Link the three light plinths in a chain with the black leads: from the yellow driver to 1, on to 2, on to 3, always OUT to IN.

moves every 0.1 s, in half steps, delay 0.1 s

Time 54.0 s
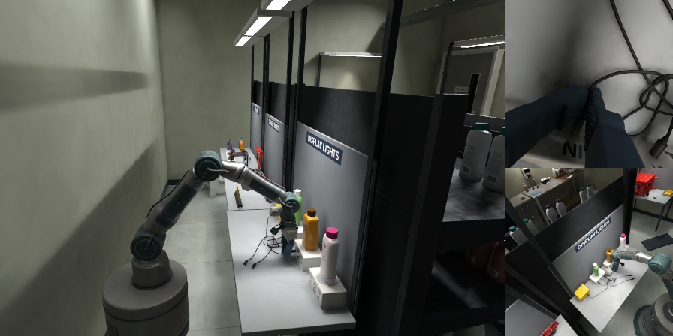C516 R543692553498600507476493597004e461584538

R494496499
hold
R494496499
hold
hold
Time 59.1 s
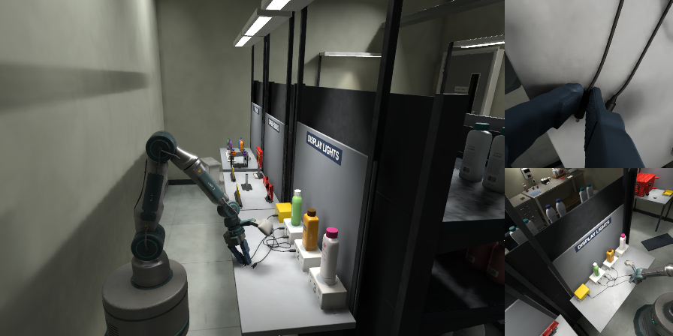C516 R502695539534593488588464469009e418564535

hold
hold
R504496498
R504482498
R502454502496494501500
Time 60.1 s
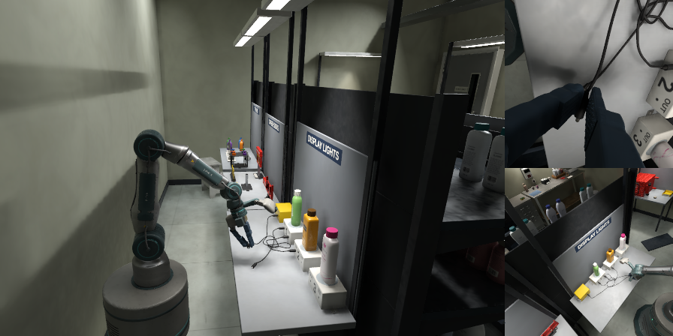C516 R505673544535592484594465499009e406563533

R520380542469438498500
R520380542471438494500
R520380542470440490500
R520378542472442485500
R519376540474444483500
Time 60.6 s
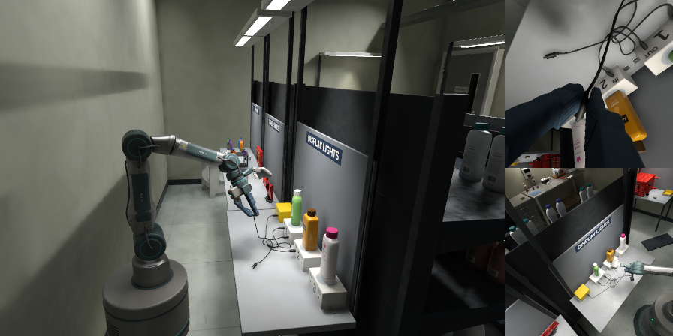C516 R510642555549585482575469558009e396563530

R519376540475446479500
R519376538477448477500
R519374536479450475500
R519374536482450472500
R517374536484452472500
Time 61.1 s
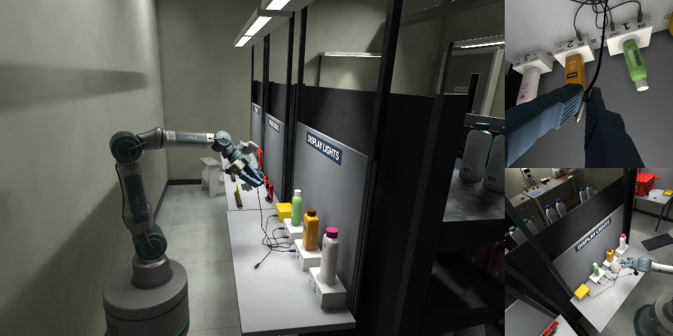C516 R516610566571570494533475591009e387563525

R515372536486452470500
R515372538490452469500
R514372532494454469500
R513372525494458471500
R508384513496466472500
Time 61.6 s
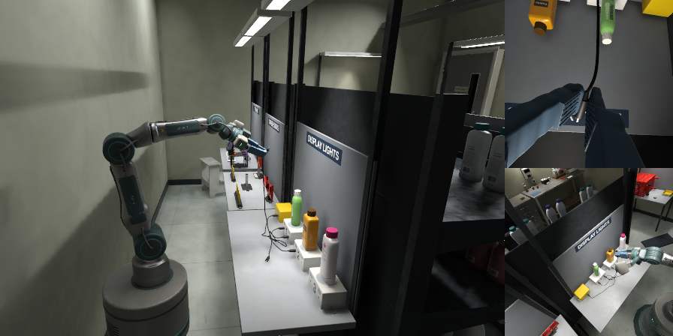C516 R520577575584550522486482597009e381564523

R507400505499474476500
R504412498500478482500
R503416494500482484500
R503418490500484486500
R502420486502488486500
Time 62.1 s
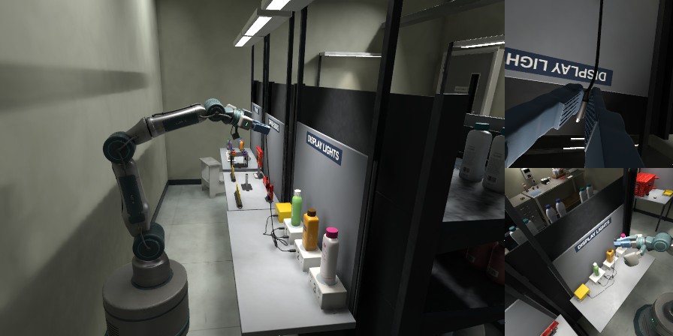C516 R522553576585535540462487592009e381564526

R502420482502488486500
R500418482502488486500
R500418482502488488500
R502420482502490488500
R502426482502492488500
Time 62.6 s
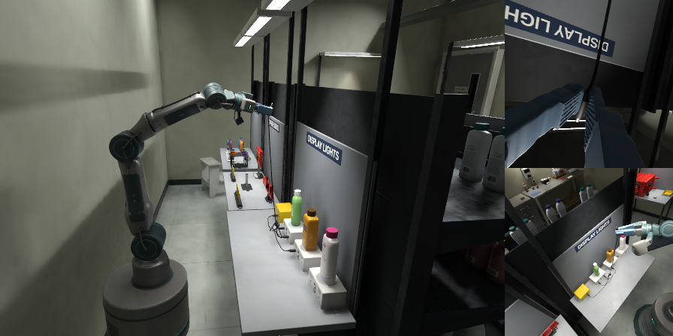C516 R523532572583525550451490586009e387563530

R498436484503492490500
R495460491501496492500
R495480495
R496496501
hold
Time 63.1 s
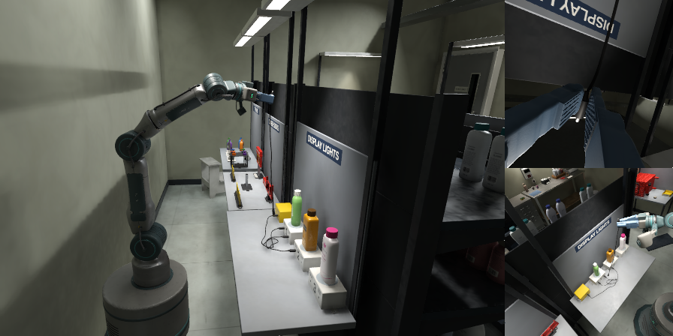C516 R523522569582519554447493584009e392563531

hold
hold
hold
hold
hold
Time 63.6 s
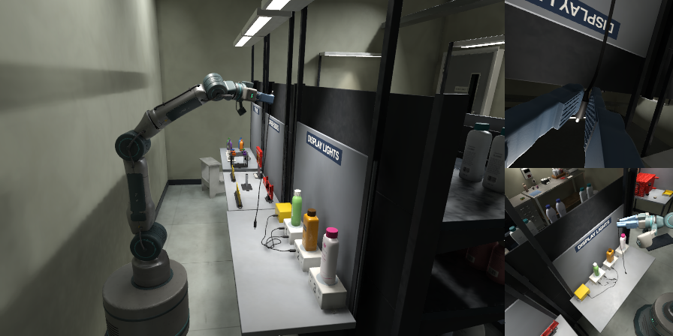C516 R523522569582519554447493584009e392563531

hold
hold
hold
hold
hold
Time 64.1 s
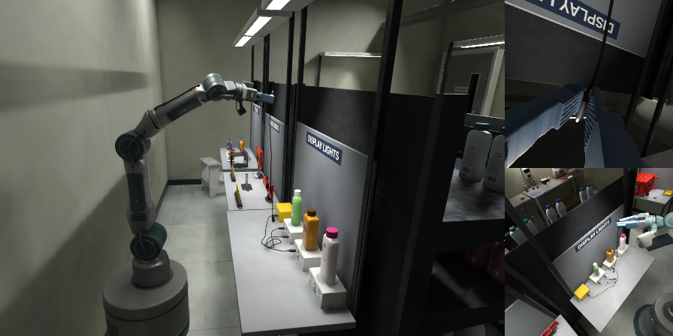C516 R523522569582519554447493584009e392563531

hold
hold
hold
hold
hold
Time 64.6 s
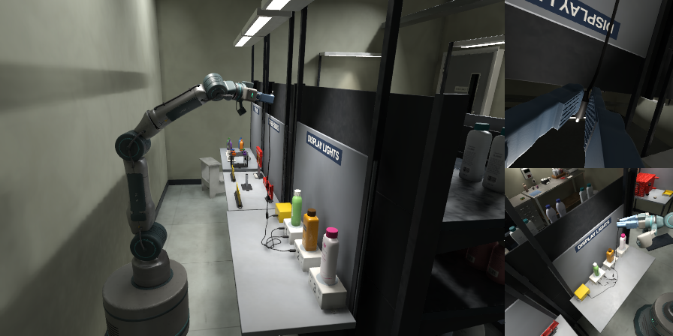C516 R523522569582519554447493584009e392563531

hold
hold
hold
hold
hold
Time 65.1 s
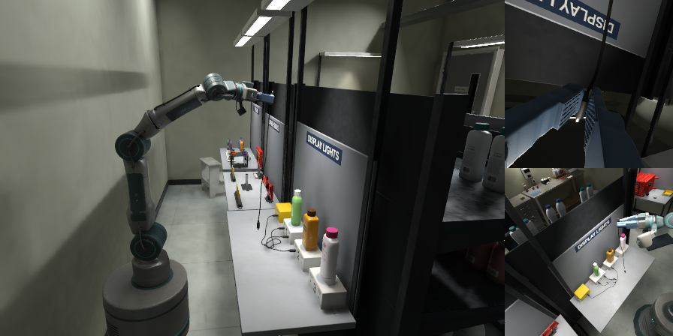C516 R523522569582519554447493584009e392563531

hold
hold
hold
hold
hold
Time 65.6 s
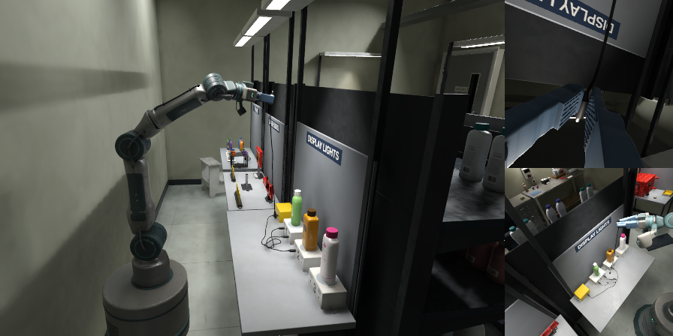C516 R523522569582519554447493584009e392563531

hold
hold
hold
hold
hold
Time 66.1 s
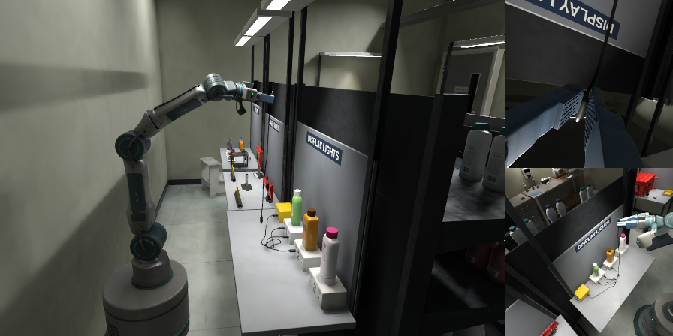C516 R523522569582519554447493584009e392563531

hold
hold
hold
hold
hold
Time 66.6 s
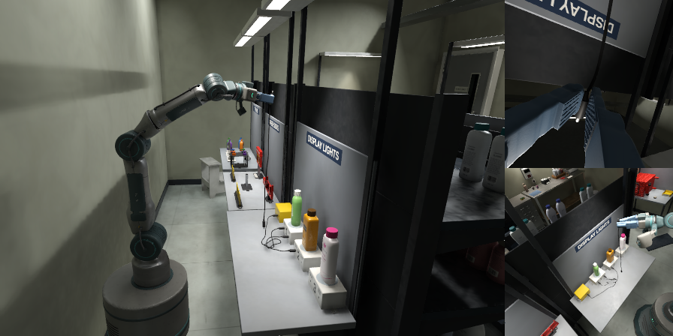C516 R523522569582519554447493584009e392563531

hold
hold
hold
hold
hold
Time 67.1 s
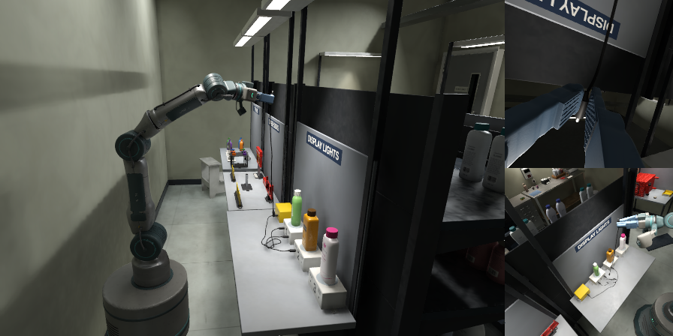C516 R523522569582519554447493584009e392563531

hold
hold
R497498494
R502502467
R509508432500502502500
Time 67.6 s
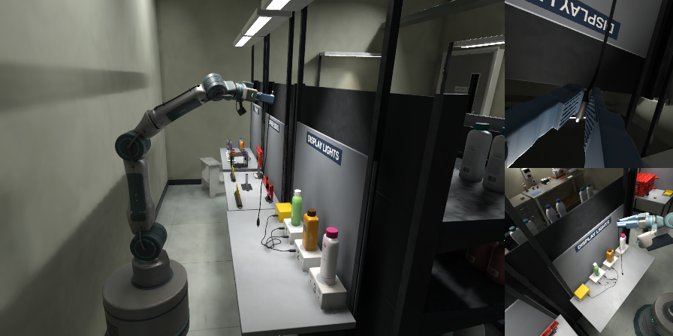C516 R524522569582519554447493584009e392563531

R515514395500504502500
R518518373500506502500
R521520362498506502500
R522518358499506504500
R520518358499506504500
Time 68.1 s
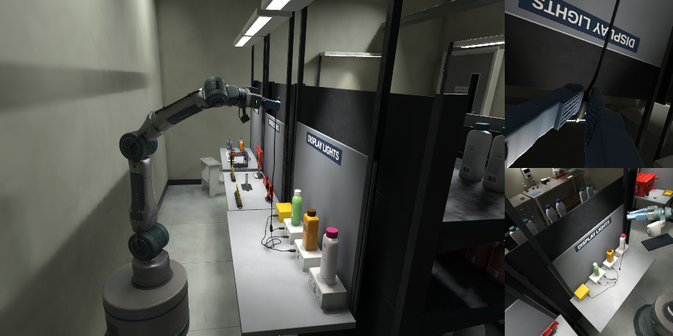C516 R529526539583521551449492586009e397562532

R520520360498506502500
R517524363499506504500
R509532366499506506500
R489558384500506512500
R464586412496506519500
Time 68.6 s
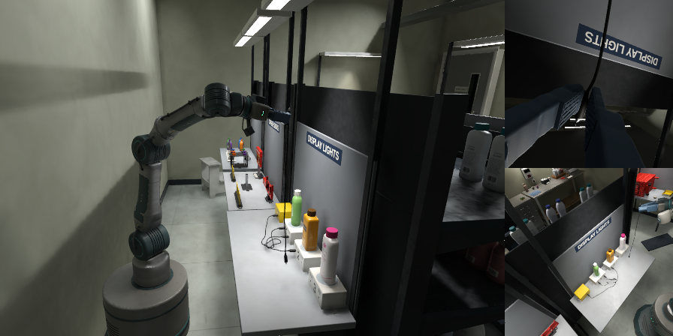C516 R533534503584525548453491588009e411564522

R438606460495504523500
R425618498495502527500
R426624524496502531500
R434626535494500533500
R449628545494498533500
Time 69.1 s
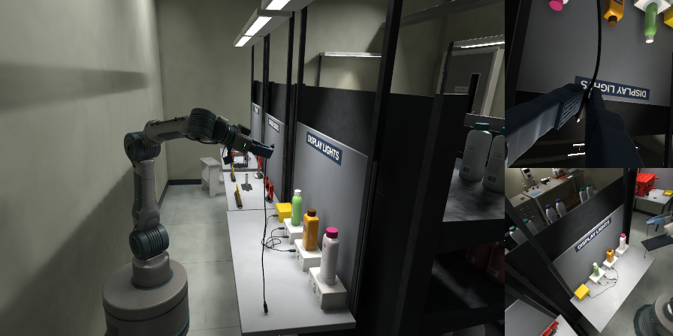C516 R518563498579543544458484589009e401563529

R465628555494498533500
R484626563494500535500
R497622569496500535500
R507620574496498533500
R515620573496498531500
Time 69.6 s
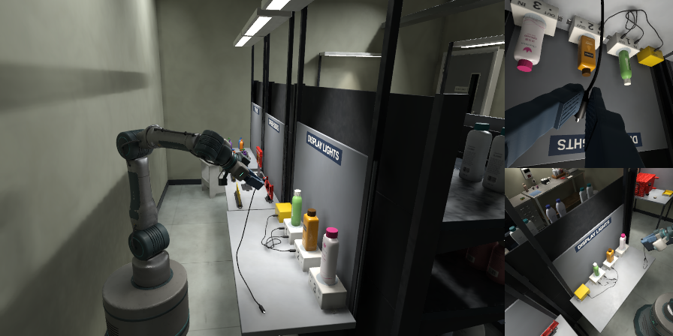C516 R513597513562566542464476590009e392563535

R519620568496500531500
R522620560496500531500
R524616545498500529500
R526612533497500527500
R529610520497500527500
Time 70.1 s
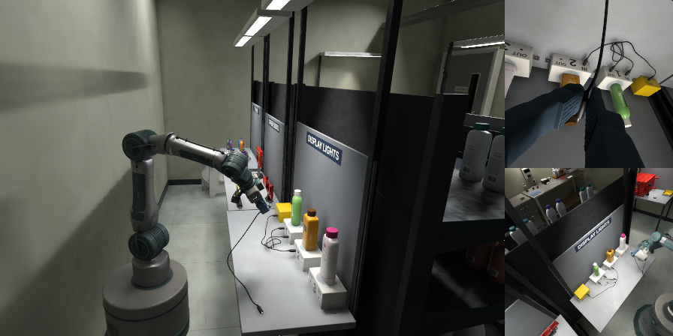C516 R519629529542582539471471591009e400562531

R532606512497500527500
R533606504497500525500
R534604500497500525500
R532606498495500525500
R534606498495500525500
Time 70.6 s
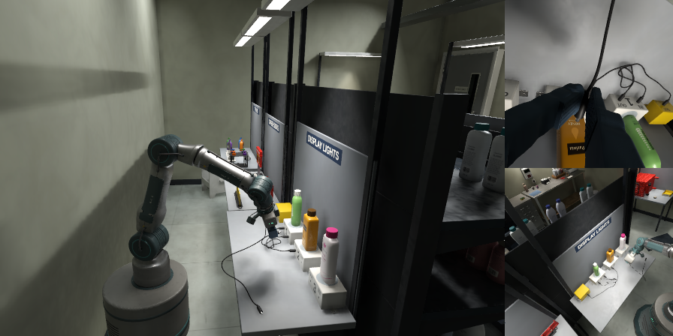C516 R528658531520591537478468592009e424566526

R534604500495500523500
R534602500497500523500
R536592499497500521500
R540576501498502518500
R543546503497500510500
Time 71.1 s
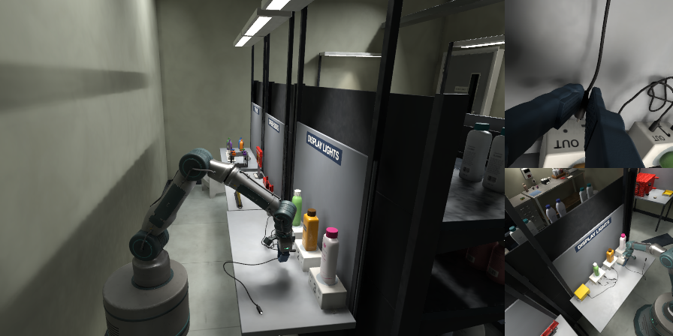C516 R538685531500594533485467593009e452578522

R541520505499500504500
R525502503
hold
hold
hold
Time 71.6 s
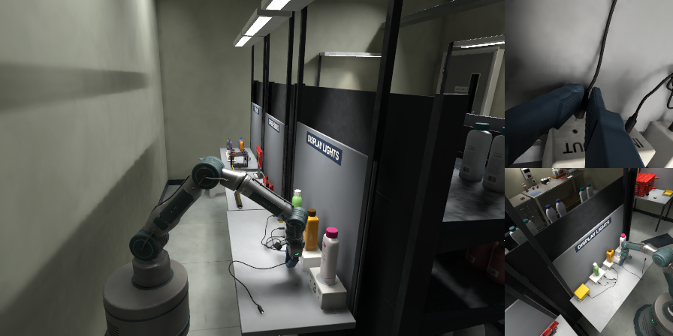C516 R545689532496595532486467594009e463586522

R506494501
R515494504
R519494506
R515496504
R512496502
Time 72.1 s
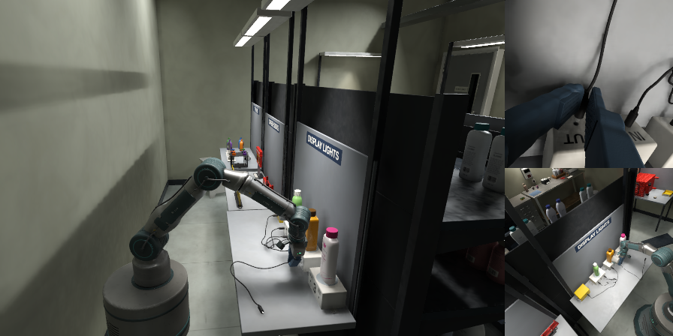C516 R548689533496595532486468594009e464587522

R512496500
hold
R506496499
hold
hold
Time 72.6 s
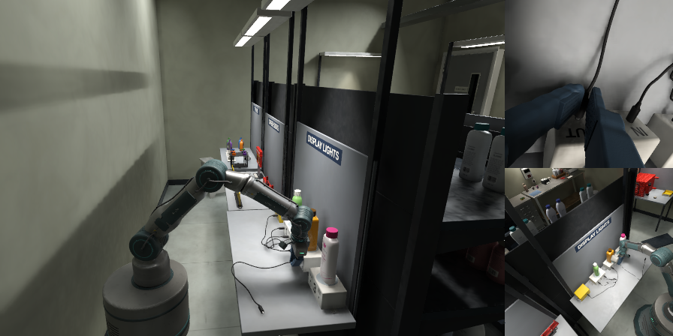C516 R550689533496595532486467594008e466589522

R500496500
R498496500500500498511
hold
hold
hold
R494498499
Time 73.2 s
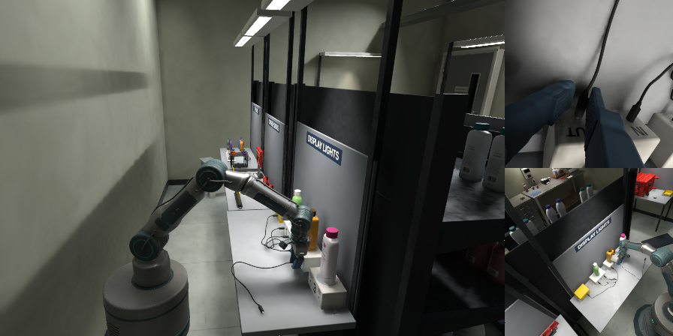C516 R550689533496595532486468594020e466588522

R482502498501494496500
R471506498501488494500
R469508496499486494500
R477510495499488496500
R487506496
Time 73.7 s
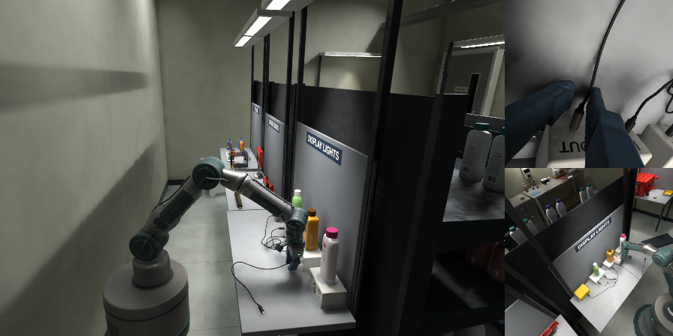C516 R546691532497595532478468592020e463586522

R495502495
hold
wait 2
R496496501500500500481
hold
hold
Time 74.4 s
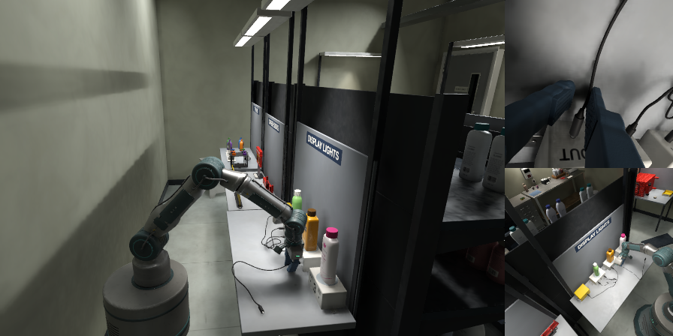C516 R545692532497595532476468592020e463586522

R498498500
hold
hold
R502496500
R508496501
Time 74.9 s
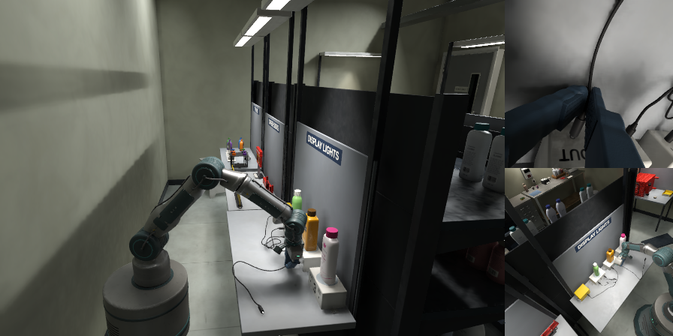C516 R545692532497594533476468592004e463586522

R516494502
R523494503
R523494503
R516496502
hold
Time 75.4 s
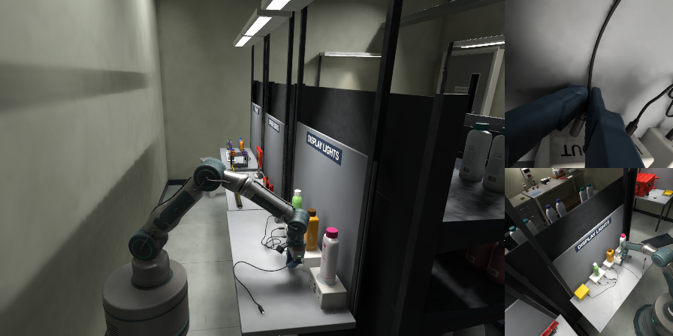C516 R546691532495594532476467592004e465588522

hold
R510496501
R504496499
R500496500
R494496499
hold
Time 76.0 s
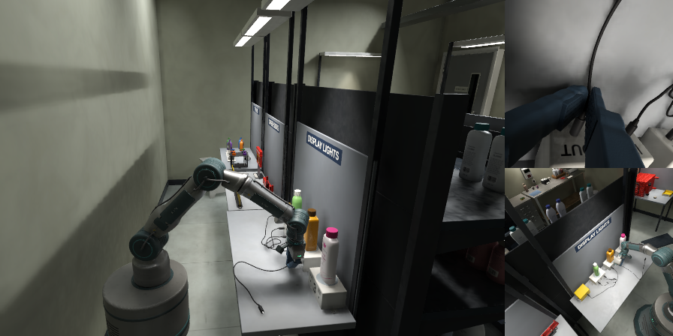C516 R546691532496595532476468592004e465587522

hold
R494496499500500500513
hold
hold
hold
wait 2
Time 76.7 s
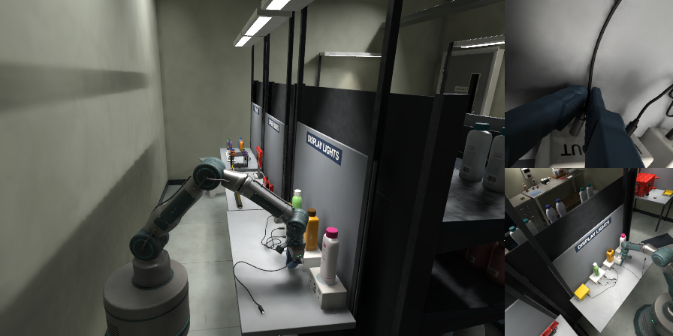C516 R546691532497595532476468592005e464586522

R498494498
R497476494
R495454489500502500500
R489440477500512500500
R480442466500524500500
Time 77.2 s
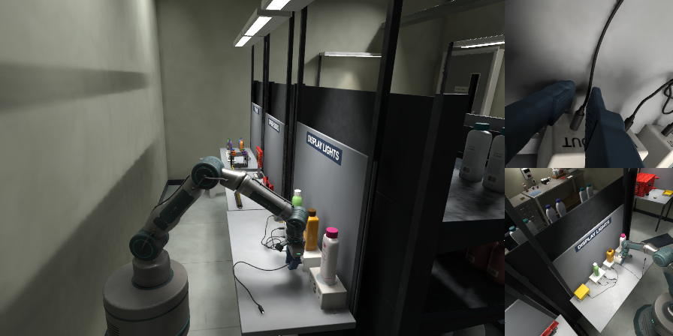C516 R546687531497595532477468592019e462585521

R472462457502542500500
R468484452502556502500
R460494441502562502500
R450494428502562502500
R441490415502560502500
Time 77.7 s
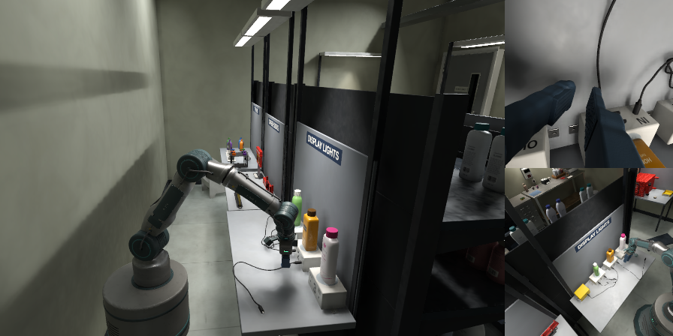C516 R539679519509594533514466593019e450577518

R438490409500556502500
R436490407500554502500
R436492407500552500500
R436490407500552500500
R436490407502552500500
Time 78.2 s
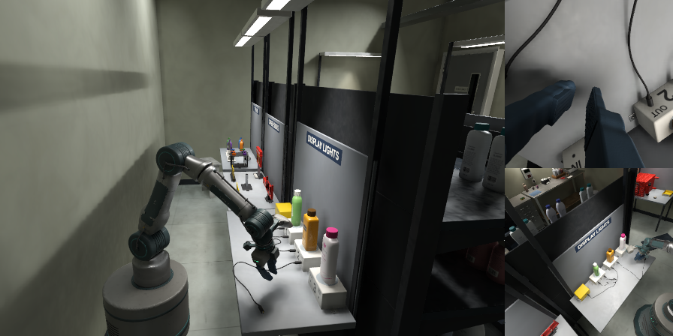C516 R524677495523594526559465573019e434570514

R436492407502552500500
R440496409500550502500
R455506431500542502500
R474516455498528500500
R489512479498514500500
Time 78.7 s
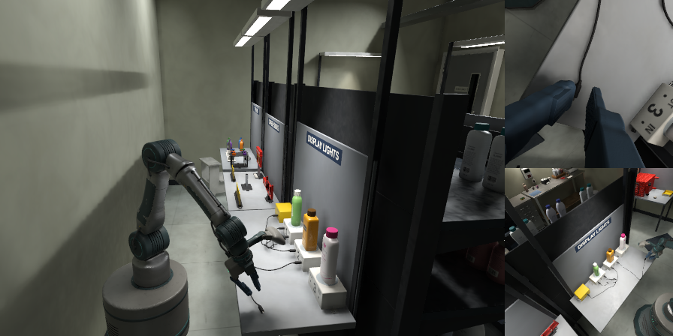C516 R509677473533593516585464539019e423567512

R495504493
R498498500
hold
hold
hold
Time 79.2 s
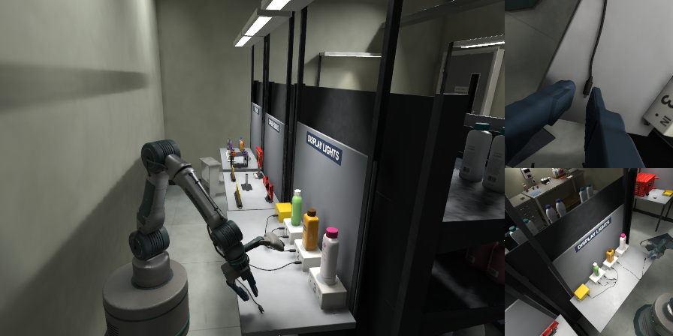C516 R508679470533593513587464534019e423567511

hold
R498498502
hold
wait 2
R513520506
R528542513
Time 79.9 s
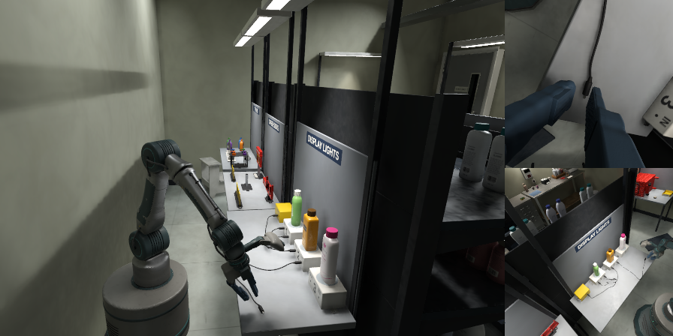C516 R508679470533593513587464534019e423567511

R534556516
R532554516
R522546511
R511536507500500500495
R502522502
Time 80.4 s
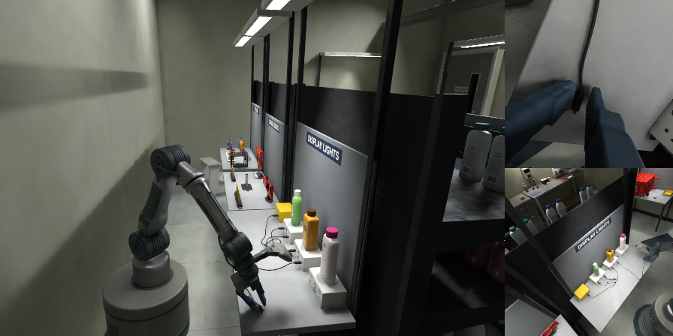C516 R516692474533594513587465534019e433571507

R498514500
R498506500500500498500
hold
R500506500500500498494
R500506500500500498494
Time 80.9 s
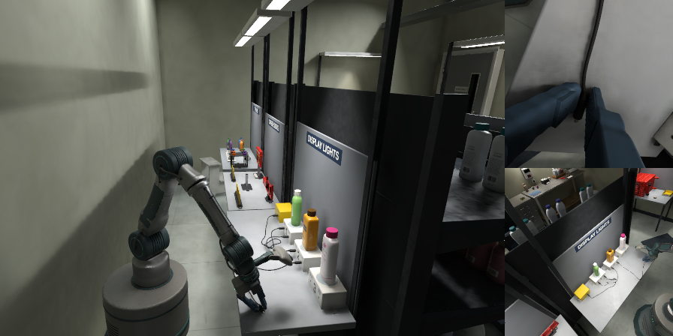C516 R516695474533594513587465534013e435573506

R500506500500500500495
R500506500500500500495
R500506500498500500495
hold
hold
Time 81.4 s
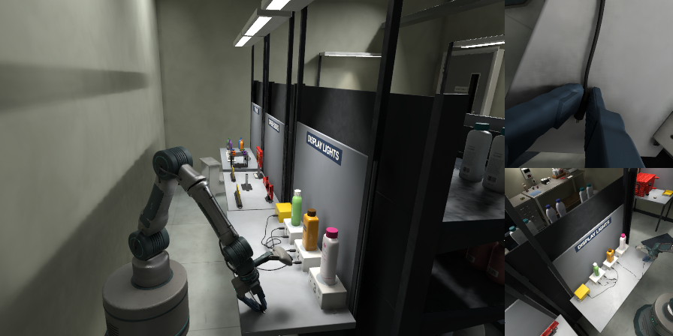C516 R516695474533593514587464534010e435573506

R500494500
R500482500
R502458502500496498500
R508442503500486500500
R523446505500468500500
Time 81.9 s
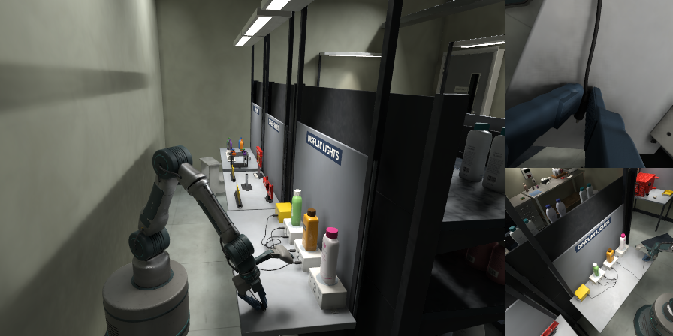C516 R517691474533593513587464535010e433572507

R539464505500450502500
R543484507500440502500
R541498507500438502500
R539504507500440500500
R537506505500440500500
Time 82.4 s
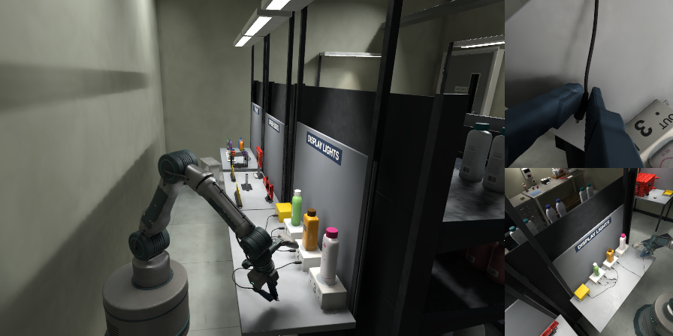C516 R526684475523594525564466569010e441576503

R539508505500440500500
R543510507498440500500
R547512506498440500500
R549512506498440500500
R553510507500446500500
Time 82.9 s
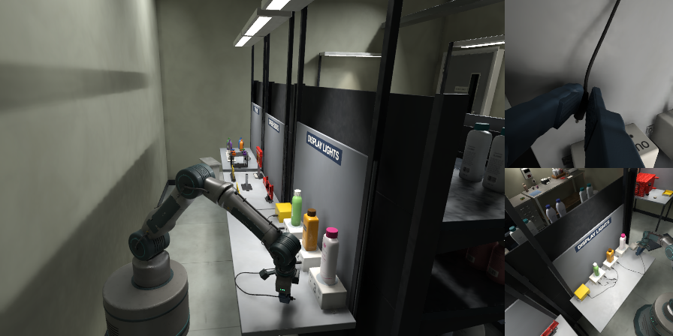C516 R537687477506594532518467593010e457587498

R555508507500456500500
R551504507500474498500
R543502507498488498500
R525498505
hold
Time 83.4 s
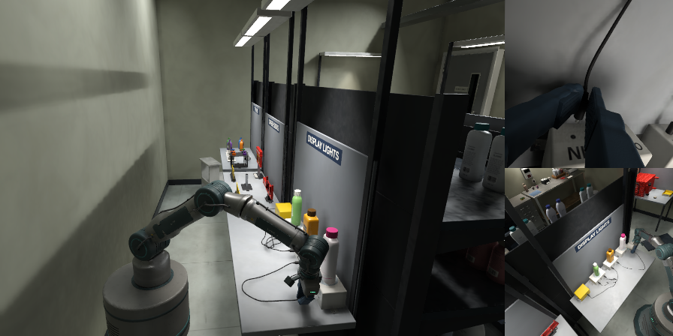C516 R551689479495595532487467594010e471601496

hold
hold
hold
hold
R498496498
hold
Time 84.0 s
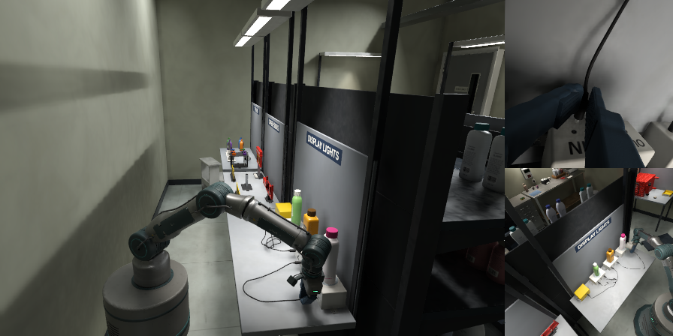C516 R552689479495595532487468594010e472602497

hold
hold
R504496501
R513496504
R517498504
R515498504
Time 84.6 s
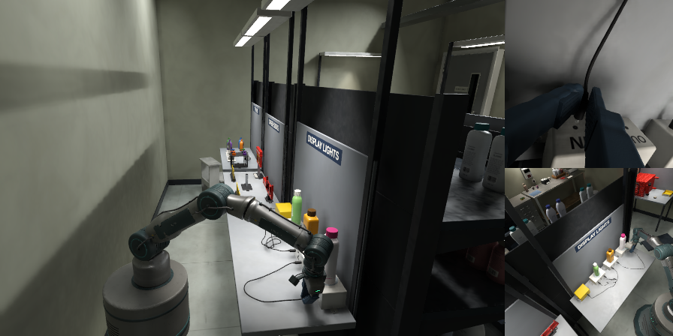C516 R555689479495595532487468594010e473603496

R512496502
R512496502
R508498501
hold
hold
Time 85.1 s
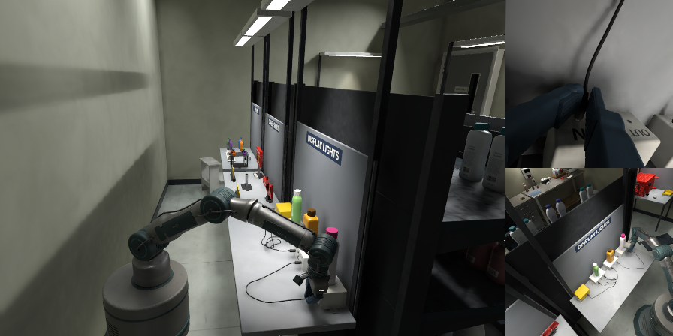C516 R557689480495595532487468594009e475607496

R500498500
R498498500500500498510
R496498499
hold
hold
R494496501
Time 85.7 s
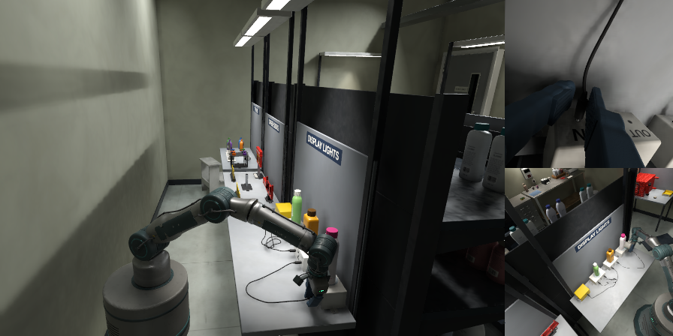C516 R557689480495595532486468594019e475606496

R478506499501490496500
R463514495501480494500
R467512494501484496500
R487504496
R498500496
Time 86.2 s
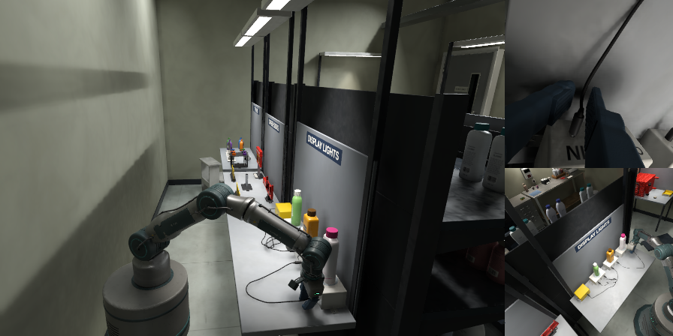C516 R552691479495595532477468592019e472603496

R498498498500500500500
hold
R496496501500500498481
hold
R498496500500500500500
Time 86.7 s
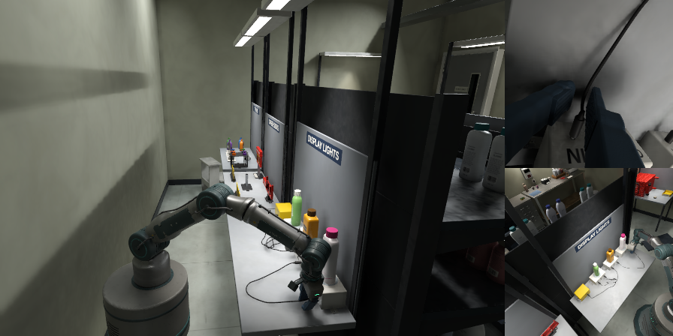C516 R552692478496595532476468592019e472603496

hold
R500498500
R506498499
R512496500
R521496503
